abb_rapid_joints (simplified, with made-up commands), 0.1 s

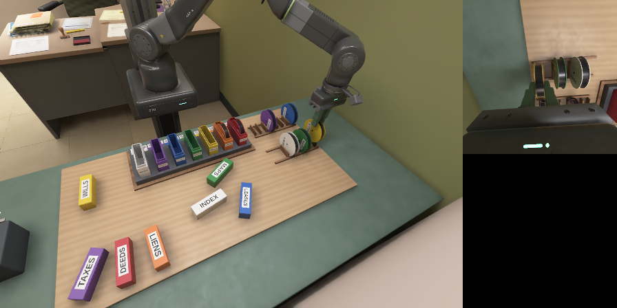R joints -46 59 52 0 69 45, 566 435 121, 0 1 -100, 2 -100 -1, 17. Torso joints 459. Base. Camera 942 -90 575, -59 31 -75, 42 91 4
MoveAbsJ [-46.2,59.0,52.0,0.4,68.6,45.2], v10, fine, tool0;
g_MoveTo 17.4;
Set_torso [458.7];
Set_base [0.0,0.0,0.0];

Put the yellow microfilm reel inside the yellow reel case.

MoveAbsJ [-45.7,54.9,51.9,0.5,72.7,44.7], v300, fine, tool0;
g_MoveTo 14.5;
Set_base [0.0,0.1,0.0];
